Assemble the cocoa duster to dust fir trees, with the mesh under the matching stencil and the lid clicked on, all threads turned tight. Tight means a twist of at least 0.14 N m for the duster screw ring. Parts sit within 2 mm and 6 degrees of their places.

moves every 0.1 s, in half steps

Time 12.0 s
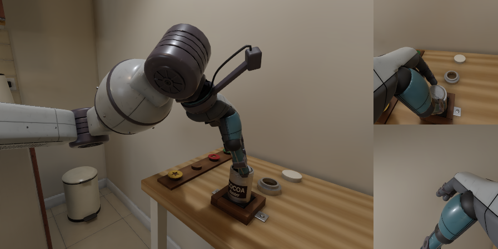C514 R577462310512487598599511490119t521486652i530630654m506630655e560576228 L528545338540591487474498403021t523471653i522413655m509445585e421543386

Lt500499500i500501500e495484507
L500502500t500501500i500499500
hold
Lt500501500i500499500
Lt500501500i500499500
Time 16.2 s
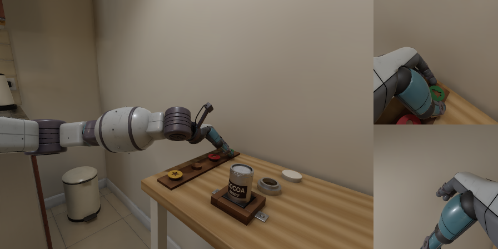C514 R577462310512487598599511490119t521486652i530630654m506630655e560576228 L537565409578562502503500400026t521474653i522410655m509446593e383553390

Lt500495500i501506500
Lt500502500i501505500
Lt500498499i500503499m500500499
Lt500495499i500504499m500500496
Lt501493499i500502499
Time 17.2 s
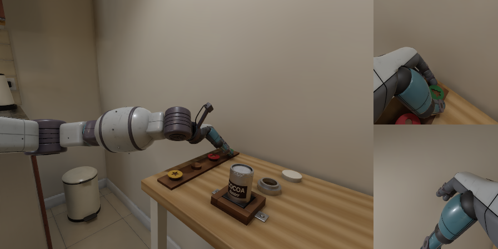C514 R577462310512487598599511490119t521486652i530630654m506630655e560576228 L537565409578562502503500400022t522472653i522414654m509445585e383553390

L498488497
L498470492
L497452479500502500500
L494442457500506500500e498474508
L488440433500512500500e496468509
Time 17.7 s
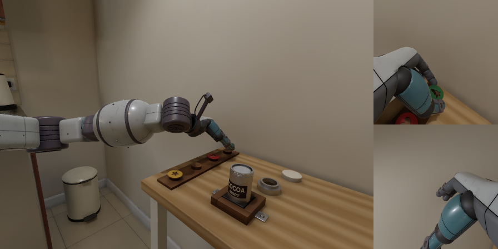C514 R577462310512487598599511490119t521486652i530630654m506630655e560576228 L536556403578562501501500400021t521471653i522413654m509446584e384550391

L484442410499516503500e492474509
L483448397501520513500e506468510
L486454393504524528500e528448514
L489460396505524536500e549436514
L490466397506520540500e565434509
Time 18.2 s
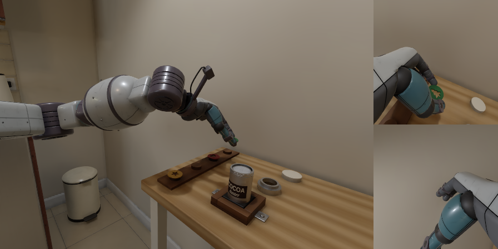C514 R577462310512487598599511490119t521486652i530630654m506630655e560577228 L532543376566574489483501402021t521471653i522413654m509446584e388538394

L492470408507516537500e569440505
L493478422505512529500e566452499
L494488437503508521500e551468497
L495494455501504513500e536480495
L497498474502502508500
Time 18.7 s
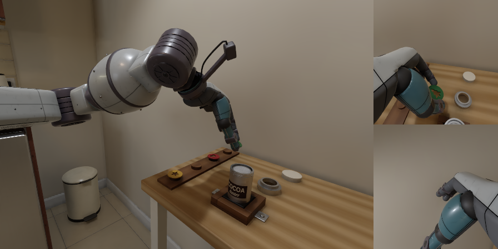C514 R577462310512487598599511490119t521486652i530630654m506630655e560576228 L529539357546588488474500404021t521471653i522413654m509446584e403527394

L500502488
hold
L500500500
hold
L499500494498500501500
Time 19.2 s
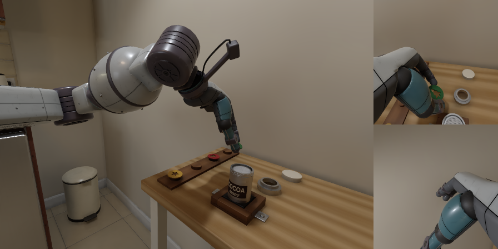C514 R577462310512487598599511490119t521486652i530630654m506630655e560576228 L528539355545589488473501404021t521471653i522413654m509446584e404527394

L500502479496500500500
L499502466496498500500
L500502459496498500500
L501502456495498503500
L501504456495498503500e529498495
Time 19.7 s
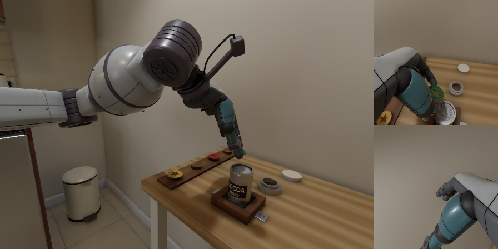C514 R577462310512487598599511490119t521486652i530630654m506630655e560576228 L528540346544588485474496403021t521471653i522413654m509446584e410528392

L500506459497498502500
L500508463
L501514474
L504520486
L505520497
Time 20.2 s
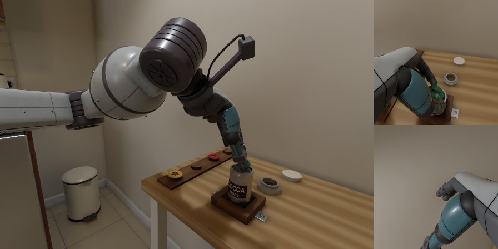C514 R577462309512487598599511490119t521486652i530630654m506630655e560576228 L528543338544589484475495403021t521471653i522413654m509446584e416530391

L504516500
L502510499
hold
hold
hold
L500502500t500497500i500503500
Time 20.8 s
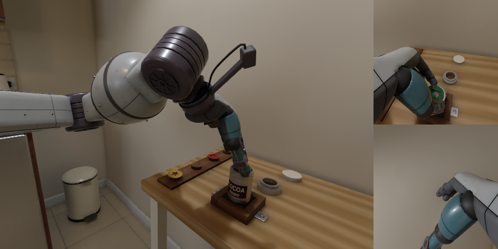C514 R577462310512487598599511490119t521486652i530630654m506630655e560576228 L529545338544589484475495403021t521471653i522413654m509446584e416531390

L500504500t500499500i500501500
Lt500501500i500499500
hold
Lt500501500i500499500
Lt500501500
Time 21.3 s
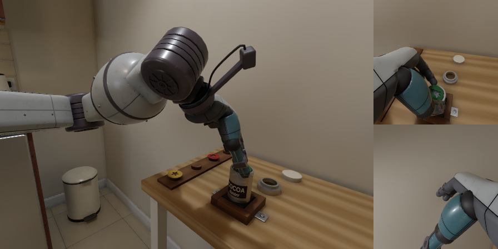C514 R577462310512487598599511490119t521486652i530630654m506630655e560577228 L529545338544589484475495403023t521473653i522412654m509446584e416531390

Lt500503500i499496500
L501498502t500507500i499492500m500500503
L499486503500500504500t500510500i498487500m500500506e502480503
L503470505503500510500t500511500i499487500m500500507e510442506
L518462511508496523500t500512500i500489500m500500505e541394495
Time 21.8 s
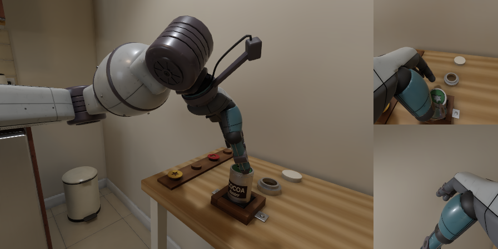C514 R577462310512487598599511490119t521486652i530630654m506630655e560576228 L529541339539591486476495403042t521484653i521398655m509446590e417526391

L534464520513490539500m500500503e570360481
L560484528516482553500e604340453
Re499502498 L576510537517476559500e622348427
L581528542511470540500e602382424
L574544541504468516500t500501500m500500501e577424436
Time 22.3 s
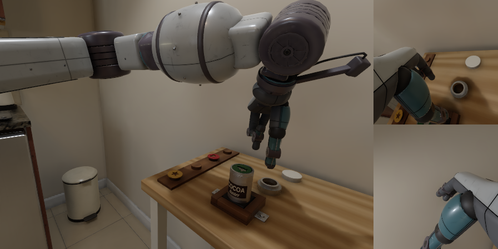C514 R578462309512487598599511489119t521486652i530630654m506630655e560576228 L546543348500600499498499400051t521491653i521393655m509446592e442489378

L556550538501474502500e551450453
L538552527501484497500e533478470
L521540513503492496500
L508534502
L503516501
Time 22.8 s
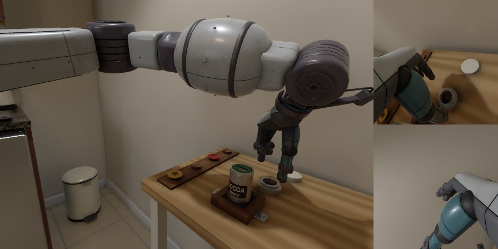C514 R577462310512487598599511489119t521486652i530630654m506630655e560576228 L553553353500600500509500400051t521491653i521393655m509446593e451484370

hold
hold
hold
L503514501t500498500i500502500
L504528503t500495500i500505500
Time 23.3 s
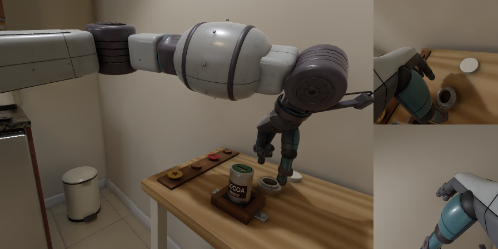C514 R577462309512487598599511490119t521486652i530630654m506630655e560577228 L553556353500600500509500400050t521491653i521394655m509446593e451485370

L506538503
L505538502t500498500i500502500
L502534499t501493500i501506500m500500498
L500528500t500501500i500501500m499500500e501512502
L500522500t500496500i500505500m500500499e503504498
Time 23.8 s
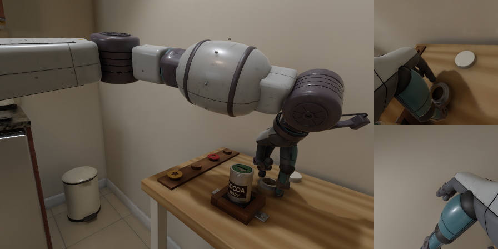C514 R577462310512487598599511490119t521486652i530630654m506630655e560576228 L554565354500600500509500400042t522485653i522400655m508446592e453490371

L500518500t500501500i500498500m500500501
Li500498500
hold
Lt500501500
L500500500
Lt500498500i500502500
Lt500495500i500505500
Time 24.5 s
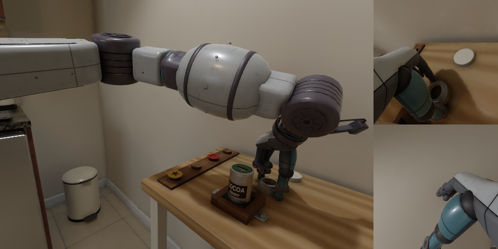C514 R577462310512487598599511490119t521486652i530630654m506630655e559576228 L554567354500600500509500400042t521485653i522399655m509446593e453491371

Lt500491500i500509500
Lt500499500i500501500
Lt500496500i500504500m500500499
Lt500491499i501509499m500500496
Lt501486498i502514498
Lm500500496
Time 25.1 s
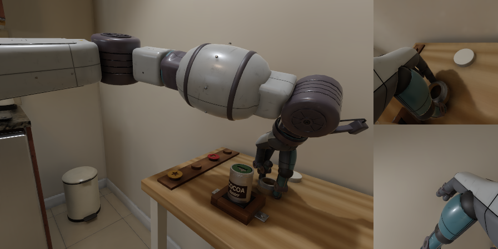C514 R577462310512487598599511490119t521486652i530630654m506630655e559576228 L554567354500600500509500400033t521479653i522405655m509446590e453491371

L500496500t501485498i502515498m500500496
L497480499m500500496
L495458498m500500496
L484436500500494500500m500500496
L470422501498486501500e481448499
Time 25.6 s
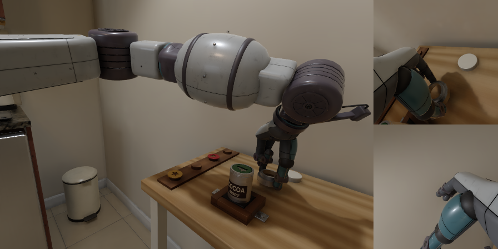C514 R577462310512487598599511490119t521486652i530630654m506630655e559576228 L553561353500600500510500400032t522479653i522406655m509446584e451487371

L450410501498478501500i501514498m500500496e471414493
L428410499500472500500e458386487
L410424500500468500500e446408498
L399448500499470503500m500499498e441432506
L409480494497478504500e448442502
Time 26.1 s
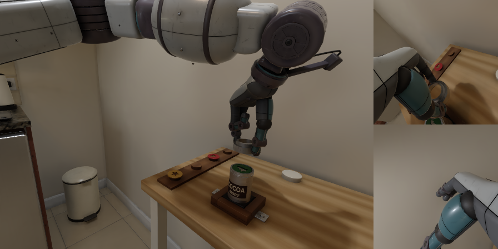C514 R577462309512487598599511490119t521486652i530630654m506630655e560577228 L532538353501600500535500406032t522479653i521406654m509445579e438465371

L427496484499484503500e462458501
L452506476499490503500
L475506475
L489506485
hold
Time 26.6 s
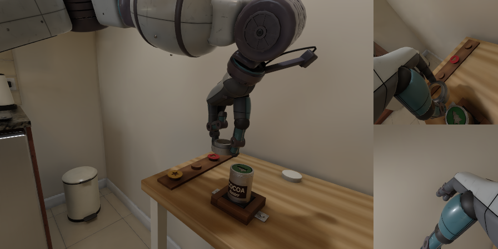C514 R577462309512487598599511490119t521486652i530630654m506630655e560577228 L520538348501600500542500409033t522479653i521406654m509445578e433459372

hold
hold
L508500489
L516502480
L522502474503500501500
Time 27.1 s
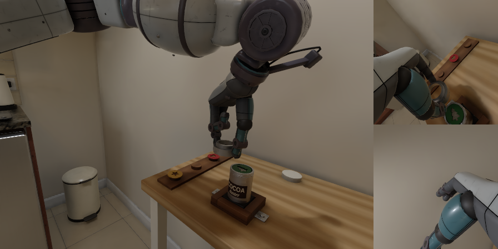C514 R577462310512487598599511490119t521486652i530630654m506630655e560576228 L521538347500600500542500409033t522479653i521406654m509445578e435460370

L523504471
L521504472503500498500
L519504473e524496482
L517506477e524498482
L516508480e520502486
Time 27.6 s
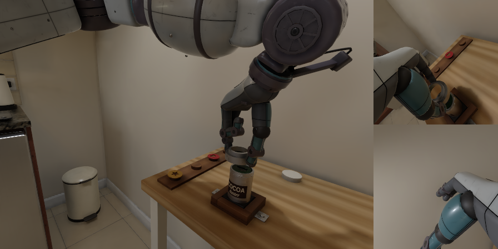C514 R577462310512487598599511490119t521486652i530630654m506630655e560576228 L528540339501600502542502409033t522479653i521406654m509445578e443460365

L511514487
L506516494
L502516499
L500514500
L500512500
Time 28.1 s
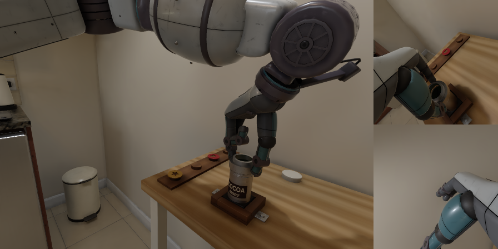C514 R577462310512487598599511490119t521486652i530630654m506630655e560576228 L529544337501600502542501409033t522479653i521406654m509445578e446462365

L500510500
hold
hold
hold
L498502501
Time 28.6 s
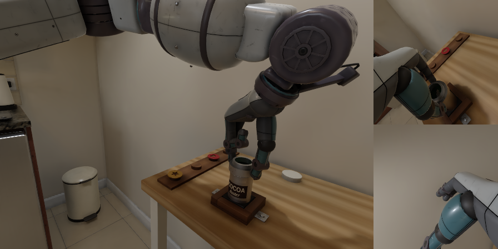C514 R577462310512487598599511490119t521486652i530630654m506630655e560576228 L529545337501600502542501409033t522479653i521406654m509445578e446463365

L500502500500504500500
L500502500500524500500
L500500500500548500500e468488516
L498500501500574500500
L498502501500592500500e426496544
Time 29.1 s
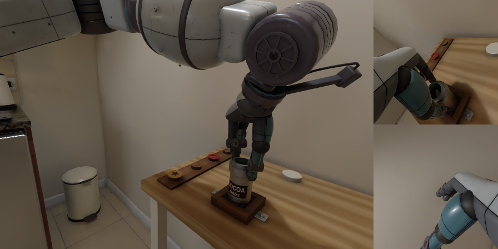C514 R577462309512487598599511490119t521486652i530630654m506630655e560577228 L529545337501600502509501400033t522478653i521406654m509445578e439461369

L500502500500602500500
L500502500500604500500e401514556
L498502501499604498500
L498502501497602499500e393542558
L499504503497594499500
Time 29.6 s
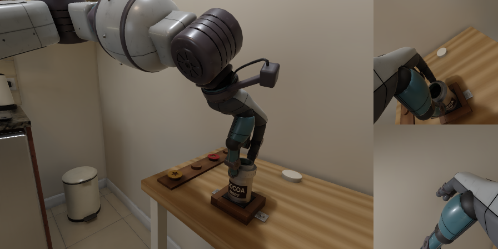C514 R577462310512487598599511490119t521486652i530630654m506630655e560577228 L529545337501600501424501436032t522478653i521406655m509445578e414466383

L501504502497588499500e424528532
L500504500497580499500
L500504500497570499500e458528519
L501504502497566499500
L501504502497564499500
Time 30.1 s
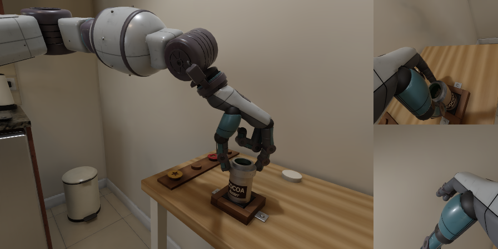C514 R577462310512487598599511490119t521486652i530630654m506630655e560576228 L529545337501600500400501503032t522478653i521406655m509445578e401474389

L501504502498564501500e494568522
L502506499497562502500
L502506499497562502500
L500506500498568501500
L502506499499574503500e545564502
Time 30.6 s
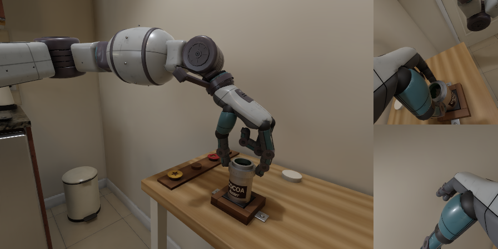C514 R577462310512487598599511490119t521486652i530630654m506630655e560576228 L529545337502600499420502560032t522478653i521406655m509445578e403492393

L502506499498580505500
L501508497498590505500e579550485
L501508497500598504500e592540476
L501508497500602504500e607528465
L501508497500602504500e612518458
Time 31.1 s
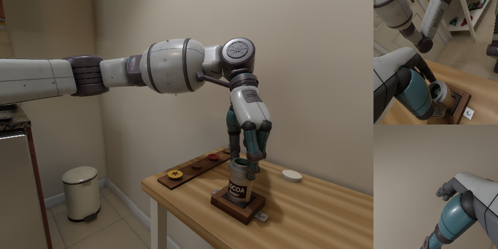C514 R577462310512487598599511489119t521486652i530630654m506630655e560576228 L529546337501600499492501600032t522478653i521406654m509445578e424503389

L501506497501604506500e608508451
L501506497503598505500
L500506496503580505500e572482457
L498506497503556505500e550460467
L499506498502530503500
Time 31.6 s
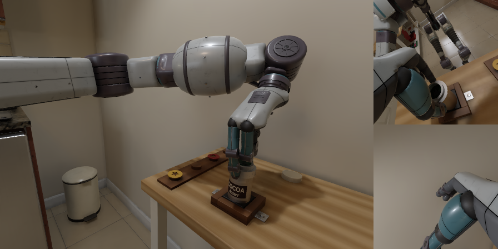C514 R577462310512487598599511489119t521486652i530630654m506630655e560577228 L529546337499600499565501576033t522479653i522407654m509445578e445500378

hold
hold
hold
L500500500500500500500
hold
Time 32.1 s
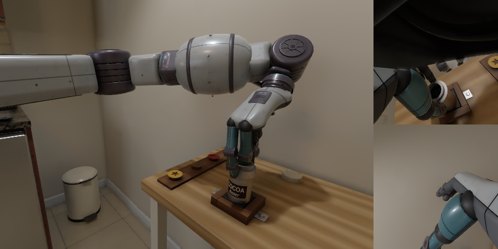C514 R577462310512487598599511490119t521486652i530630654m506630655e560577228 L529546337499600499569501573033t522479653i521407654m509445578e446500377

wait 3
L500500500
hold
hold
Lt499485498
Lt499490499i501509499
L499504498501496502500t500498500i500502500
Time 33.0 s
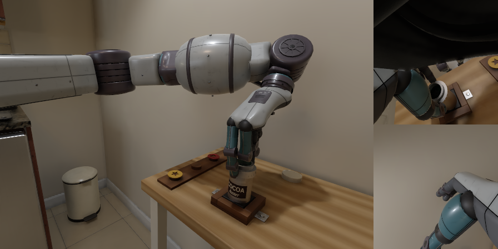C514 R577462310512487598599511490119t521486652i530630654m506630655e560576228 L529546337499600499568501573033t521479653i521406654m509445578e446500377

L499508498501494502500t501500500i500499500
Lt501500500
L500504500500490500500t501500500i500499500
L500502500500472500500i500499500
L500502500502452499500t500503500i500496500e458498524
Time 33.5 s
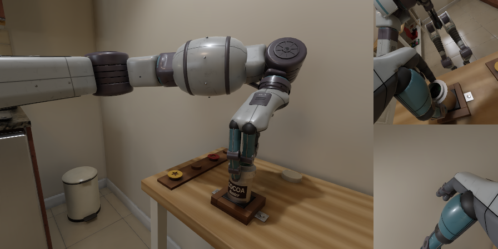C514 R577462309512487598599511490119t521486652i530630654m506630655e560577228 L529547337498600500555501583037t522482653i521404655m509445578e444501379

L499500503501430497500t500506500i500493500m500501505
L499498503501412497500i500494500m500501507e416494543
L498500501498406497500t500503500i500497500m500499509
L498498501498406497500m500500508e401484540
L499498503500406496500t500499500m500500507
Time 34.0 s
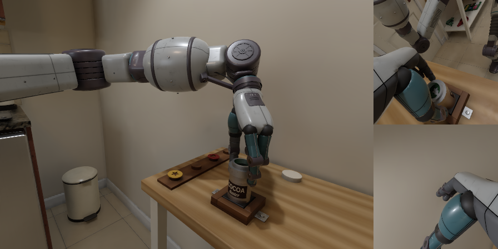C514 R577462310512487598599511490119t521486652i530630654m506630655e560577228 L529547337498600501476499597045t522487653i521398655m509445589e424498388

L499496503500408496500e408460524
L498496501499414494500
L498496501499418494500m500500501e430438505
L500498500499424494500
L500498500500432496500
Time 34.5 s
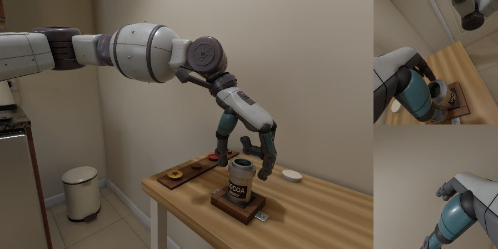C514 R577462310512487598599511490119t521486652i530630654m506630655e560577228 L529547337499600500415499553043t522486653i521398655m509446593e404483391

L500498500501436497500e475418480
L500498500501438497500
L500496500503440496500e494438478
L500498500503440496500e500486496
L500500500501434497500e516528507
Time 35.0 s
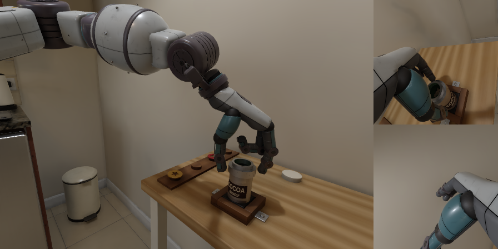C514 R577462309512487598599511490119t521486652i530630654m506630655e560577228 L529547337500600500400500498043t522486653i521398655m509446593e402468387

L501500502502428499500e529558516
L502498499503422498500e551570513
L502498499503414498500
L502498499503408498500
L501498497503406498500e592470460
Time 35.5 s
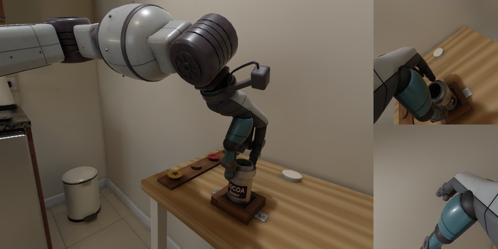C514 R577462310512487598599511489119t521486652i530630654m506630655e560576228 L529547337501600500431500427043t522486653i521398655m509446593e415478387

L501500497504406500500e599456447
L500500500503406501500e597456441
L502496499503406501500e590470444
L500498500504408503500e584456434
L500498500504414503500e573462438
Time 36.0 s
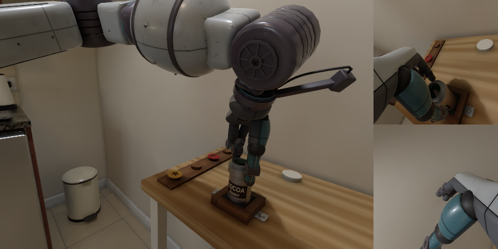C514 R577462310512487598599511489119t521486652i530630654m506630655e560576228 L529547338500600501511501401043t522486653i521398655m509446593e438468373

L501496497504428503500e557482454
L499500498501450502500e539488467
L500500500501476502500
hold
hold
hold
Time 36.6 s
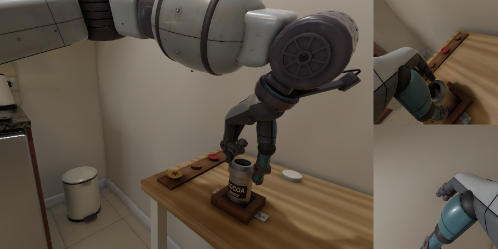C514 R577462310512487598599511490119t521486652i530630654m506630655e560577228 L529547337499600502541502409043t522486653i521398655m509446593e447465366

L501500502500504500500t500497500i500503500
L501500502500506500500t500494500i500507500
Lt499490500i500510500
L500500500500504500500t499500500i500501500
L500500500t500496500i501504500m500500499
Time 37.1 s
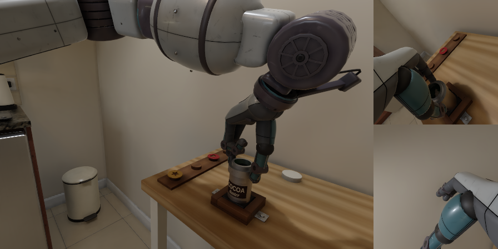C514 R577462310512487598599511490119t521486652i530630654m506630655e560577228 L529547337499600502537502407034t521480654i521405655m509446593e446465366

L500500500500506500500t500492499i501509499m500500496
L500500500500522500500t501485498i502515498
L500500500500544500500m500500496e469488515
L498500501500570500500t501485498i502515498m500500496
L498500501500592500500m500500496e423494543
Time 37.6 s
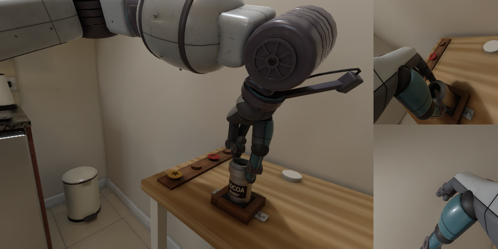C514 R577462309512487598599511490119t521486652i530630654m506630655e560577228 L529547337499600502505502400032t522478653i522406655m509445587e440463370

L498500501498600501500m500500496
L498500501498602501500m500500496e400520559
L498500501497602499500e393528558
L498500501497602499500m500500496
L498502501497594499500e407546548
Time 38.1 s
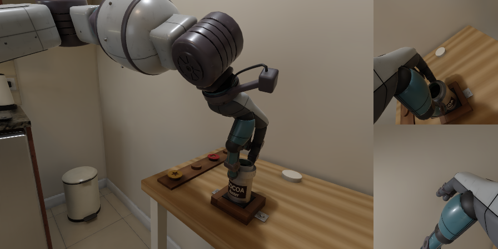C514 R577462310512487598599511490119t521486652i530630654m506630655e560577228 L529547337500600502422501438032t522478653i522406655m509445581e415469384

L498502501497586499500e425528531
L500502500497580499500m500499499e438516521
L500502500497572499500
L499502503496564500500
L501502502496562500500
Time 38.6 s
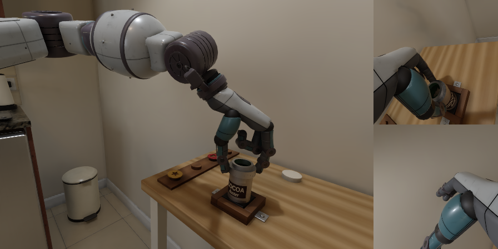C514 R577462309512487598599511490119t521486652i530630654m506630655e560577228 L529547337502600502400502505032t522478653i522406655m509444579e401476390

L501502502496564500500e495564519
L500502500497564502500
L500504500499564503500
L502504499499568503500
L502504499497574504500
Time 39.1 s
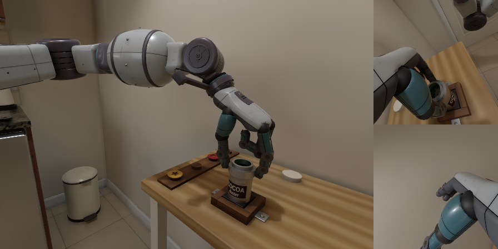C514 R577462310512487598599511490119t521486652i530630654m506630655e560576228 L529546337502600500422502562032t522478654i522407655m509444579e404493393

L502504499497580504500e565558493
L500504500499588503500
L501504497500596504500e594538475
L501504497501600506500t499486498e610522463
L501504497501602506500e612508455
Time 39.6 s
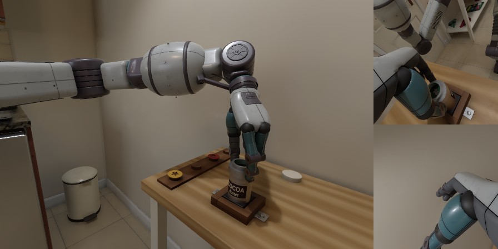C514 R577462310512487598599511489119t521486652i530630654m506630655e560576228 L529547337502600498494502600032t522478654i522407655m509444579e425505389

L501504497502604503500
L501504497502596503500e596498450
L501502497503578505500e572474457
L501502497505554504500e549462468
L501502497504526503500
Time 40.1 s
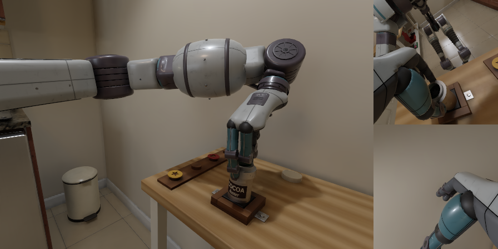C514 R577462310512487598599511489119t521486652i530630654m506630655e560577228 L529547337500600497566502575033t521479653i522407655m509444579e445502378

hold
hold
hold
L501502497501496502500t500491499i501508499
L501502497501494502500t500498500i500501500
